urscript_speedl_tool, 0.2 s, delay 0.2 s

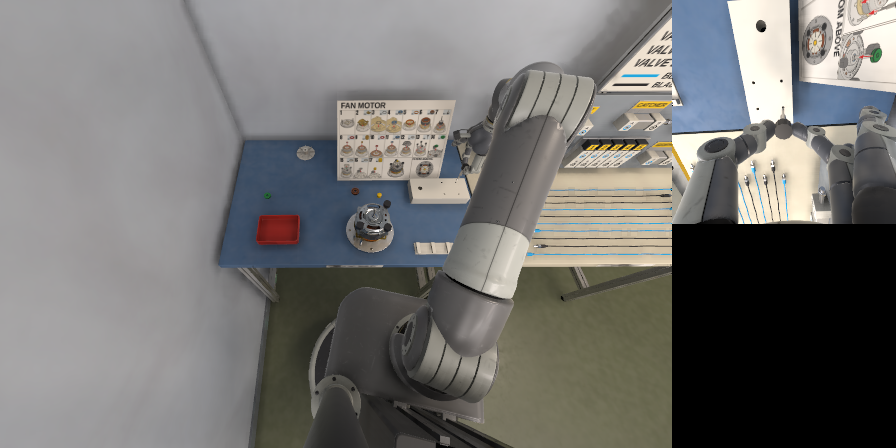R 473 733 633, 0 100 0, 11 0 99, 19, tips 0 -23 175, 30 105 172, 0 19 178, -30 98 175. Base. Camera 873, 0 88 47, 100 0 0

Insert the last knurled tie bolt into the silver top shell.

speedl(in_tool([0.143, -0.046, -0.095, 0.02, 0.00, -1.03]), a=5)
rq_move(248)
set_thumb([0.000, 0.000, 0.000])
set_index([0.000, 0.000, 0.000])
set_middle([0.000, 0.006, 0.005])
set_ring([0.000, 0.000, 0.000])
set_base([0.000, 0.000, 0.00])
